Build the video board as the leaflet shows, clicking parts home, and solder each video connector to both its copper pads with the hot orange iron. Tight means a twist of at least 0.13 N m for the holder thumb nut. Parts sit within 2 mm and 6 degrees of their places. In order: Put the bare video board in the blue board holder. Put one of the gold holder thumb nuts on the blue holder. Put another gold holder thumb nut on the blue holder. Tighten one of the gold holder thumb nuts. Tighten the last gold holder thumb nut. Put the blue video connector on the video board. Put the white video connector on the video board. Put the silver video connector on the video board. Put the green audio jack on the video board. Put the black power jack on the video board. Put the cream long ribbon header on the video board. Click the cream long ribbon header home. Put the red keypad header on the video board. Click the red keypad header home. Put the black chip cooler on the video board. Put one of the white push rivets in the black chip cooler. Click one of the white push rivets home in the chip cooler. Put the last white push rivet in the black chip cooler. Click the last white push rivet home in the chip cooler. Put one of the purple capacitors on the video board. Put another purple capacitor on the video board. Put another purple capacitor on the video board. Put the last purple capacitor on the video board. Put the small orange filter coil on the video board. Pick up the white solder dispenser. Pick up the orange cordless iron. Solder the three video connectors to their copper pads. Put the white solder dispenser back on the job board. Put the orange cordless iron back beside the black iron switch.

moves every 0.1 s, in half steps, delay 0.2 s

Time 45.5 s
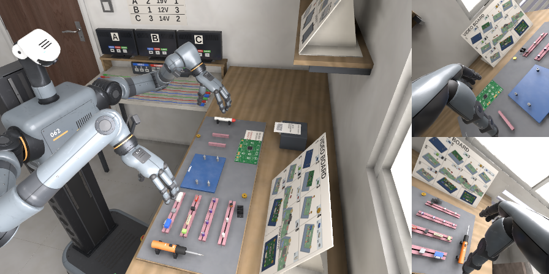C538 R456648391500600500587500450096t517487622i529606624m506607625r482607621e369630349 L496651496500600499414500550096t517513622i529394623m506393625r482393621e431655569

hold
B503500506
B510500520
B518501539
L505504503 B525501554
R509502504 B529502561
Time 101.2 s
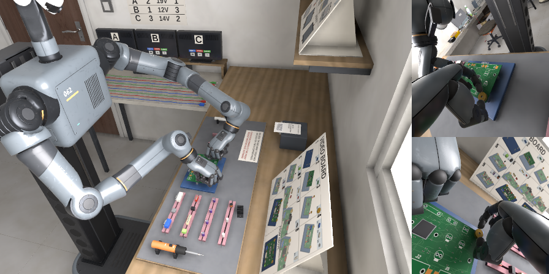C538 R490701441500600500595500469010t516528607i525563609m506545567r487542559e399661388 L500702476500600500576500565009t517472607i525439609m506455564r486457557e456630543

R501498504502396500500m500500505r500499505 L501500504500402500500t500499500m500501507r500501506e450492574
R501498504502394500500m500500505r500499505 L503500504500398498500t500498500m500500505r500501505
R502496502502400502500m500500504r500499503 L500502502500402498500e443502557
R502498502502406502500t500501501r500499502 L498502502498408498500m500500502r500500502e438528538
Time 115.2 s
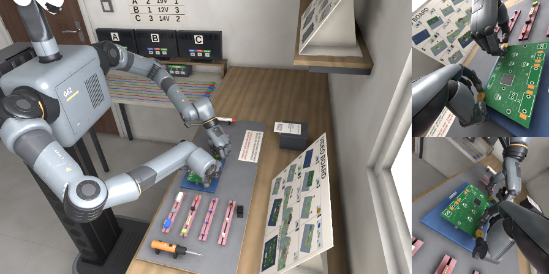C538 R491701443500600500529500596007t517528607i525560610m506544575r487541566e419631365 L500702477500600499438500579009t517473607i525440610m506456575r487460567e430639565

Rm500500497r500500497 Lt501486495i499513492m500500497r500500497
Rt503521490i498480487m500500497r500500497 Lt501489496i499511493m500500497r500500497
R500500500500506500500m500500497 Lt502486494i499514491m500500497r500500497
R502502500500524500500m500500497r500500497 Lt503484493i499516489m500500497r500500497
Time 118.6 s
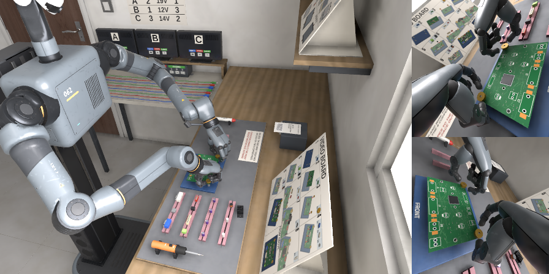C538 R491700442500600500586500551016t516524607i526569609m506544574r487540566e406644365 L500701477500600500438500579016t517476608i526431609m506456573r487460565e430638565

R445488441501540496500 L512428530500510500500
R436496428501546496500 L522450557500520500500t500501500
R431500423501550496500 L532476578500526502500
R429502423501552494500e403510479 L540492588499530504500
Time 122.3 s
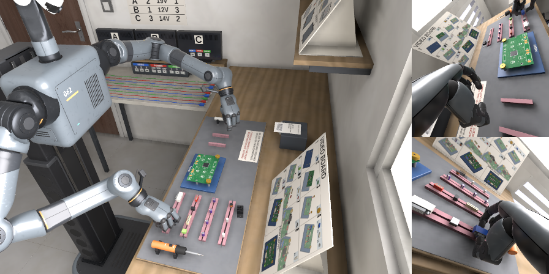C538 R454705399511599497590489458007t517529606i525561608m506544571r487540562e354649356 L513684507499600499467500594017t517477608i526431609m506456575r487460566e433617574

R527482584m500500497e559550548
R531496596e566554563
R532498600m500500497r500501498e569548569
R532500600e568540571
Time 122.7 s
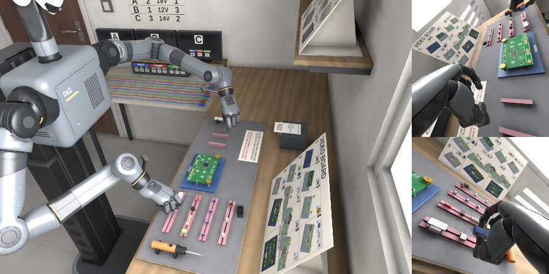C538 R458697411511599498590489458007t517529607i525560608m506544567r487540559e363655361 L512684507499600499467500594017t517477608i526431609m506456575r487460566e433617574

R532498600e566532573
R530500598m500501499r500502499e562524574
R530500598e560518577
R532500598e559510579
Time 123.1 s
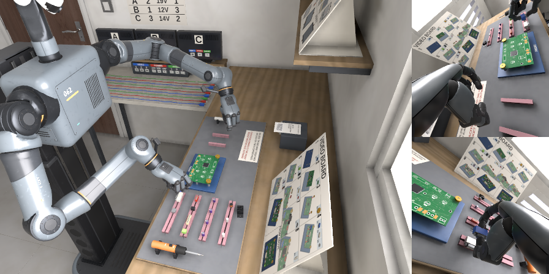C538 R465696432510599497590489458007t517529607i525560608m506544564r487541557e377664376 L513684507499600499467500594017t517477608i526431609m506456575r487460566e433617574

R532498598e555504580
R532498598e553498582
R529500596e549492581
R526502589e542488574
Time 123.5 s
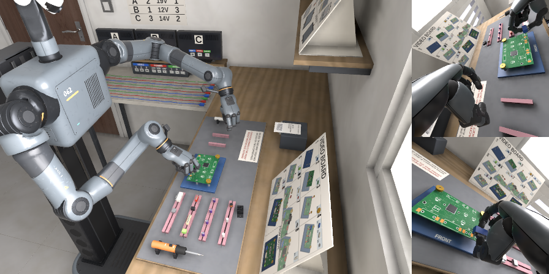C538 R471696454510599497590489459007t517529607i525560608m506545563r486543556e390666393 L513684507499600499467500594017t517477608i526431609m506456575r487460566e433617574

R524504575e542482555
R517512550e540480529
R509518529502500500500e532482508
R504512509e518490499
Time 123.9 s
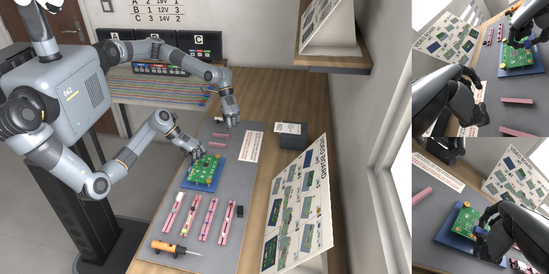C538 R477697473510599497590489459007t517529607i525560608m506545563r486543556e400664409 L513684507499600499467500594017t517477608i526431609m506456575r487460566e433617574

hold
R500500500
hold
hold
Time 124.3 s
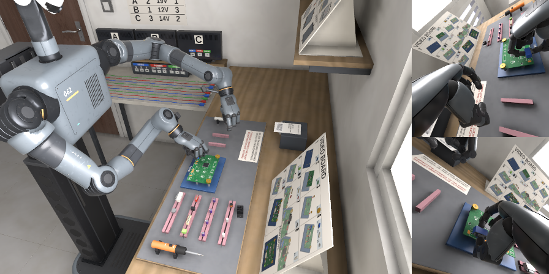C538 R478699477510599497590490458007t517529607i525560608m506545563r486543556e405661410 L513684507499600499467500594017t517477608i526431609m506456575r487460566e433617574

R500502500498506502500e507496505
R500506498499510506500e512492512
R500506500499510506500e514490510
R500508498499508504500
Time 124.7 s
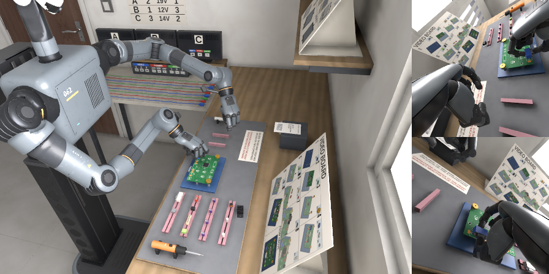C538 R479700477509600497589490456007t517529607i525560608m506545563r486543556e405661411 L513684507499600499467500594017t517477608i526431609m506456575r487460566e433617574

R500506500e512492500
R500506500e515492493
R500506498e513492494
R500508498e511494494
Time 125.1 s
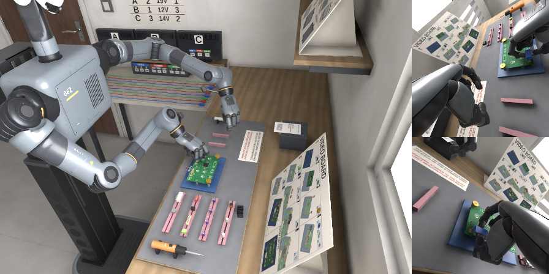C538 R478701477506600496587493452007t517529607i525560608m506545563r486543556e407659412 L513684507499600499467500594017t517477608i526431609m506456575r487460566e433617574

hold
hold
hold
Rt502504499i500496499
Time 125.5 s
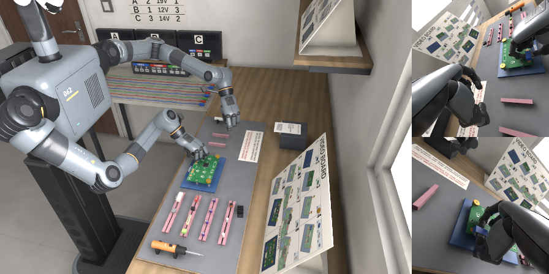C538 R478702477506600496587493452007t517529607i525560608m506545563r486543556e410658411 L513684507499600499467500594017t517477608i526431609m506456575r487460566e433617574

Rt501501500i500499500
Rt500499500i500501500
hold
Rt500498500i500502500
Rt500497500i500502500
Rt500495501i501506500m500500502r500499502
R500500500t500497500m500499505r500499505
Rm500500506r500499505
Rm500500506r500499505
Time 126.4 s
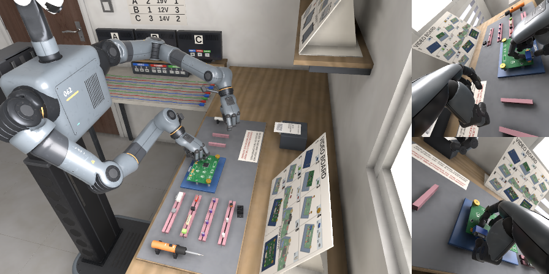C538 R478703477506600496587493452012t517526607i525563609m506545563r486543556e410658411 L513684507499600499467500594017t517477608i526431609m506456575r487460566e433617574

R500498500m500500506r500499505
R500484498m500499505r500499505e513490494
R497470492e523484480
R487468464e508494452
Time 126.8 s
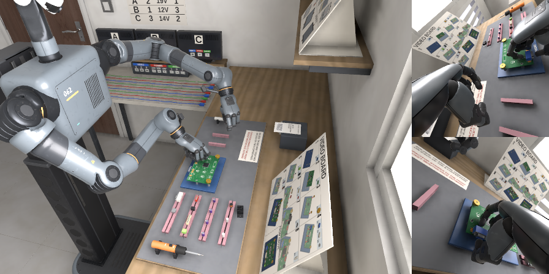C538 R478703477506600496587493452016t517524607i526568609m506544571r487541563e410658411 L513684507499600499467500594017t517477608i526431609m506456575r487460566e433617574

R475474431500498498500e487506425
R467484408500496498500e465514409
R466494400500496498500e449514408
R466500398500496498500
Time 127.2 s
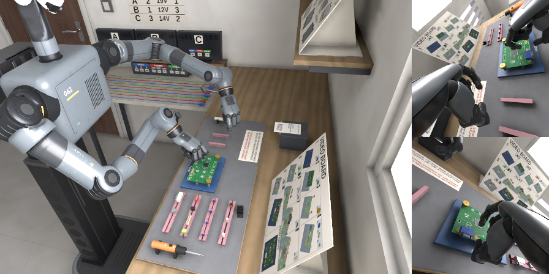C538 R476696469507600496588492453016t517524607i526568609m506544574r487540567e411657401 L513685507499600499467501594017t517477608i526431609m506456575r487460566e433617574

R466500400500496498500
R466502400500496498500
R467502406500496498500e443476409
R471512420500496500500e450474424
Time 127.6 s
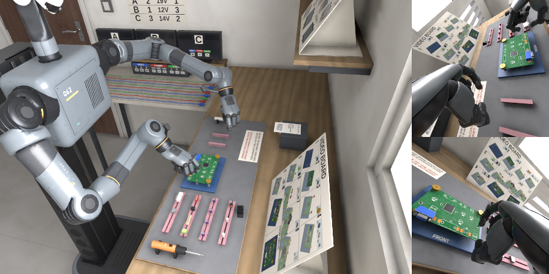C538 R469696447509600497589490456016t517524607i526568609m506544574r487540567e399658380 L513684507499600499467500594017t517477608i526431609m506456575r487460566e433617574

R477524439500496500500e458478447
R487530464
R495530485
R499520496 L500500502
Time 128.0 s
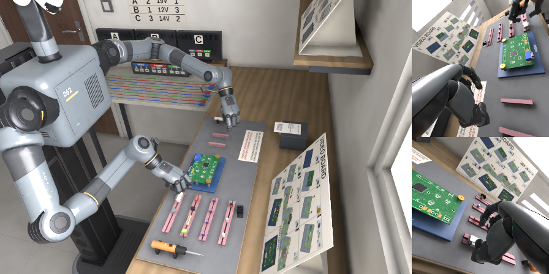C538 R463697431510599497590490458016t517524607i526568609m506544574r487540567e388653364 L513684507499600499467500594017t517477608i526431609m506456575r487460566e433617574

R500508500
hold
hold
R498510500
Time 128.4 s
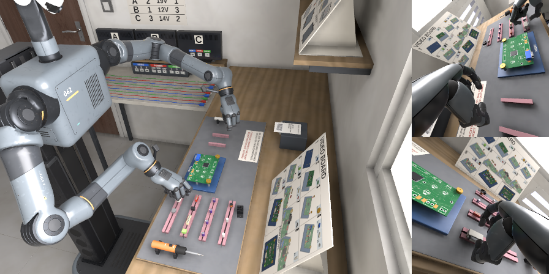C538 R462703428510599497590490459016t517524607i526568609m506544574r487540567e386653363 L513684507499600499467500594017t517477608i526431609m506456575r487460566e433617574

R500520502
R500524502
R500522500
R500512498
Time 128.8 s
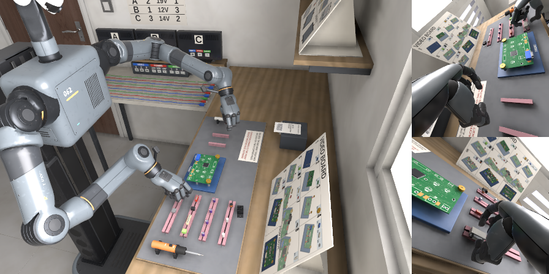C538 R462705428510599497591490459016t517524607i526568609m506544574r487540567e385653363 L513684507499600499467500594017t517477608i526431609m506456575r487460566e433617574

R500504498
hold
Rt501503500i500498500
Rt501505500i500495500
hold
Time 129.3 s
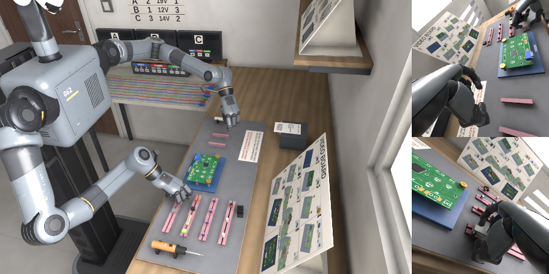C538 R462708428510599497590490459016t517524607i526568609m506544574r487540567e385654364 L513684507499600499467500594017t517477608i526431609m506456575r487460566e433617574

Rt500503500i500495500
Ri500495500
Rt500502500i500498500
Rt500499499i500499499
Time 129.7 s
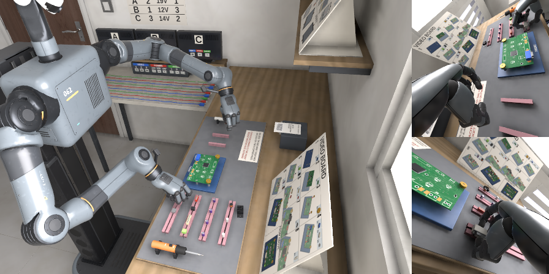C538 R462708428510599497590490459009t518528608i525563609m506544574r487540567e385654364 L513684507499600499467500594017t517477608i526431609m506456575r487460566e433617574

Rt501502498i500498498m500500498r500500498
R500498500t501504498i500495497m500500497r500500497
R500488500i500496498m500500497
R500474502t500505499i499495499m500500497r500500497
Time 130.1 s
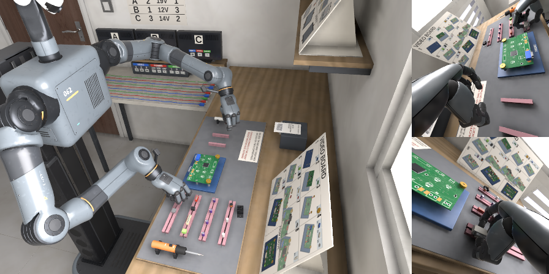C538 R462708428510599497590490459008t517528607i525561608m506544574r487541566e385654364 L513684507499600499467500594017t517477608i526431609m506456575r487460566e433617574

R505454515m500500497r500500497e519496505
R512442534i500495498m500500497r500500497e536502518
R523458563t501506498i499494498m500500497r500500497e549516548 L500500500
R532482588e558524573
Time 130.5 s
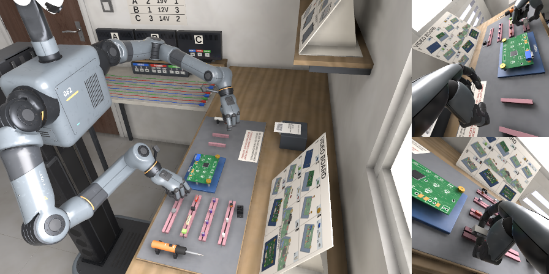C538 R462702429510599497590489459007t517529607i525560609m506544570r487541562e386653364 L513684507499600499467500594017t517477608i526431609m506456575r487460566e433617574

R536496599m500500497r500501497e560522587
R536500599e556514587
R533502592e550508585
R528504578t502506498m500501498r500501499e537502573
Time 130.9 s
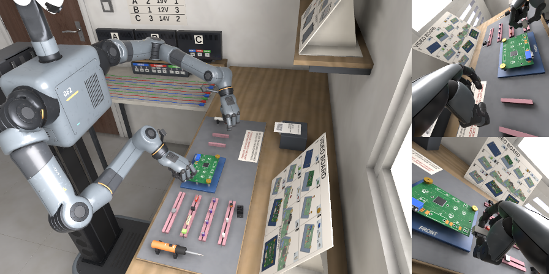C538 R469697446510599497590490459006t516529607i525560609m506544566r487541559e398657377 L513684507499600499467500594017t517477608i526431609m506456575r487460566e433617575

R518512556e524500553
R510516531
R504512511
hold
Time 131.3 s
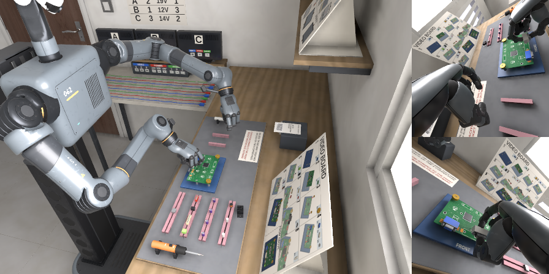C538 R474698463510599497590490459007t517529607i525560609m506545564r487542557e406658393 L513684507499600499467500594017t517477608i526431609m506456575r487460566e433617575

hold
hold
R500504500500506500500
R500506500500512498500
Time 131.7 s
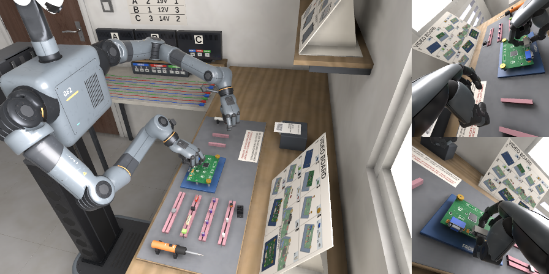C538 R475699465510599497591490459007t517529607i525560609m506545564r486542557e407658395 L513684507499600499467500594017t517477608i526431609m506456575r487460566e433617574

R500506500500512498500
R500506500500508500500
R500506500500504500500
R500506500
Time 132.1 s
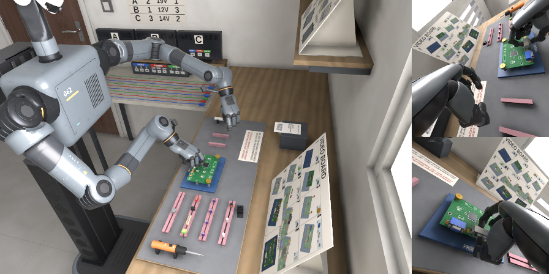C538 R475700465511599497588489454007t517529607i525560609m506545564r486542557e406659397 L513684507499600499467500594017t517477608i526431609m506456575r487460566e433617574

R500508500
R500508500
hold
hold
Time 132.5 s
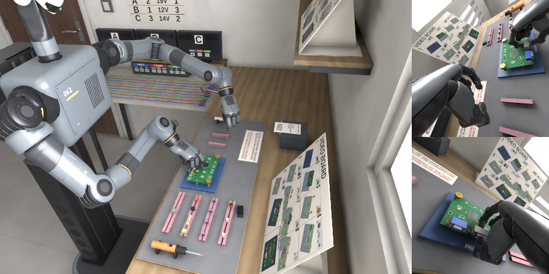C538 R475702465511599496587489452007t517529607i525560609m506545564r486542557e406659398 L513684507499600499467500594017t517477608i526431609m506456575r487460566e433617574

hold
R500502498t501503499i500497498
Rt499500500i500499500
Rt500499500i500501500
Rt500498500i500502500
Rt500497500i500502500
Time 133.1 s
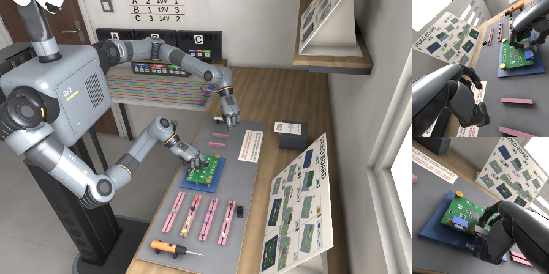C538 R475703465511599496587489452007t517529607i525561609m506545564r486542557e406659398 L513684507499600499467500594017t517477608i526431609m506456575r487460566e433617574

R500500500t500497500i500503500
Rt501495500i501507500m500499504r500499504
Rt501498500m500500506r500499505
Ri500503500m500500506r500499505
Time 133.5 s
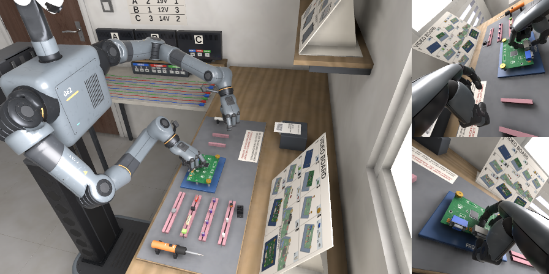C538 R475703465511599496587489452012t516526607i525564609m506545564r486542557e406660398 L513684507499600499467500594017t517477608i526431609m506456575r487460566e433617574

Rm500500506r500499505
R500492498m500500505r500499505
R500476498m500500504
R492466477
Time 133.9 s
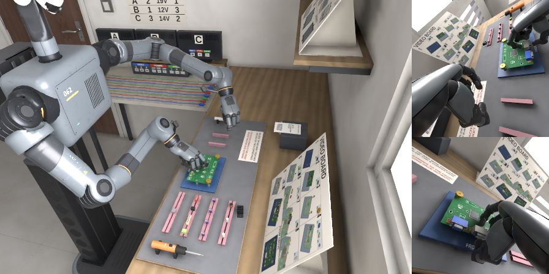C538 R475703465511599496587489452016t517524607i526568609m506544572r487541564e406659398 L513684507499600499467500594017t517477608i526431609m506456575r487460566e433617574

R479468441503500504500e483498442
R472480412503498506500t500501500e469496416
R469490398501498506500t500503500i500497499m500500499r500500499e455492408
R467498394501498506500t500502500i500498500m500499500r500500501e445488408
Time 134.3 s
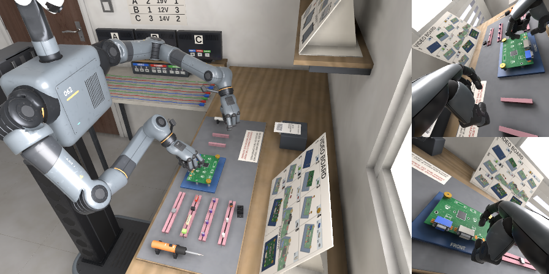C538 R472696456509600497587491452016t517524607i526568609m506544575r487540566e404659392 L513684507499600499467501594017t517477608i526431609m506456575r487460566e433617574

R465500395501498506500t500501500i500499500r500500501e439480409
R465500397501498508500t500503499i500497499m500500499r500500499e437474412
R467500396501498508500t500499500i500499500m500500501r500500499e435464418
R471506406501498506500t500501500i500497499m500501500e439462430
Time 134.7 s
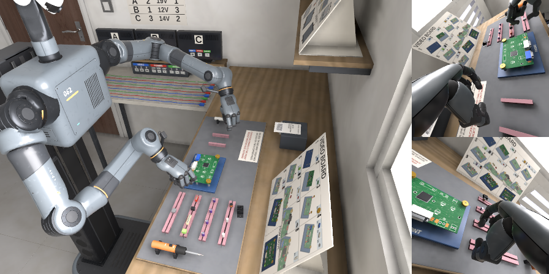C538 R465696434505600499588495453012t517526607i526566609m506543575r487540567e393657372 L513684507499600499467500594017t517477608i526431609m506456575r487460566e433617574

R474516421501498506500t500500501i500500501m500500501r500500501e445464445
R482526446t500501500i500499500e461476466
R491532471i500501500
R496528491i500501500
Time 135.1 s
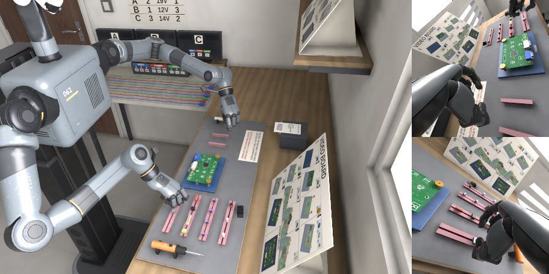C538 R459698415501600500589500455010t517527607i526564609m506544575r487540566e380649356 L512684507499600499467500594017t517477608i526431609m506456575r487460566e433617574

R500514498 L500500502
hold
L500500498
L500500498
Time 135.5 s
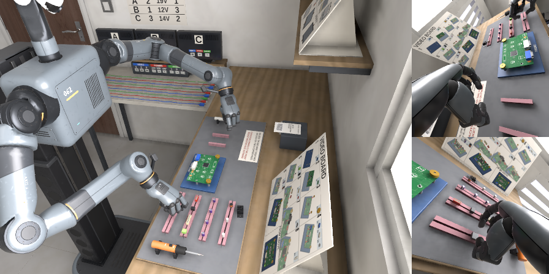C538 R459703412500600500589500455010t517528607i526565609m506544575r487540567e377648355 L513684507499600499467500594017t517477608i526431609m506456575r487460566e433617574

R500504500
R500512502
R498518502
R498520500
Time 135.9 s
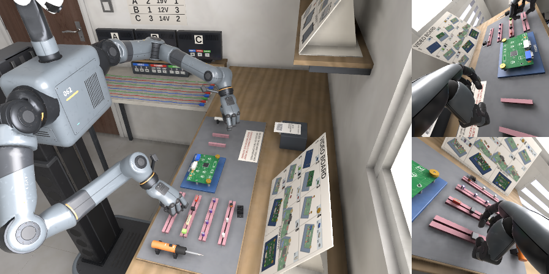C538 R459703412500600500589500455010t517528607i526565609m506544575r487540567e377648355 L513684507499600499467500594017t517477608i526431609m506456575r487460566e433617574

R500516498
hold
hold
Rt500502500i500498500
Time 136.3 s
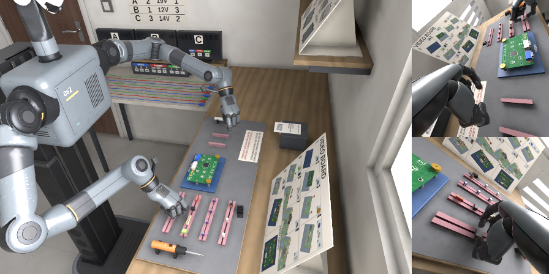C538 R458707413500600500589500455010t517528607i526565609m506544575r487540567e376649356 L513684507499600499467500594017t517477608i526431609m506456575r487460566e433617574

Rt500504500i500495500
hold
R500500500i500495500
Rt500502500i500495500
Ri500495500
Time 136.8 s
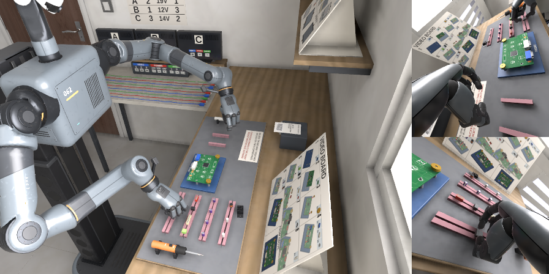C538 R458707413500600500589500455005t517531607i525561609m506544575r487540567e376649356 L513684507499600499467500594017t517477608i526431609m506456575r487460566e433617574

Rt500498500i500499500
Rt500501499i500498498m500500499r500500499
Rt501504498i500496497m500500497r500500497
Rt501507497i500494496
